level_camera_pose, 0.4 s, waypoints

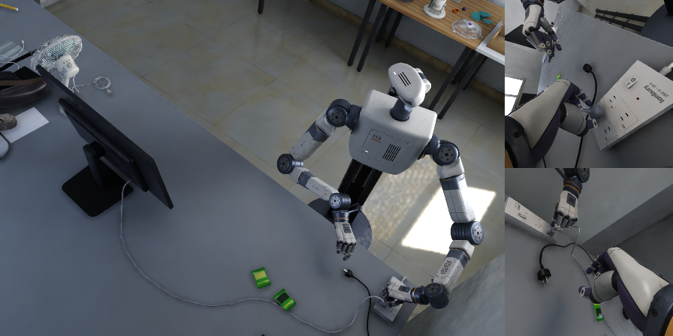R 527 1553 727, -14 86 -49, 33 -42 -84, 17, tips 15 24 125, 15 69 125, 6 43 75, -10 40 67, -22 39 60. L 713 1626 563, -24 95 -21, 73 3 -68, 17, tips 16 -25 124, 16 -68 125, 6 -44 75, -10 -40 66, -22 -39 59. Base. Camera 1688, 8 80 59, 100 -10 0
R632888432486586451533458416017t500500500i500500500m500500500r500500500l500500500 L678907391476595479573503432017t500500500i500500500m500500500r500500500l500500500 B500500500

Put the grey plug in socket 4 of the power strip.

Rm500499500 L685898400467589469579508439040t500516500i500483500m500501499r499500500l501500500
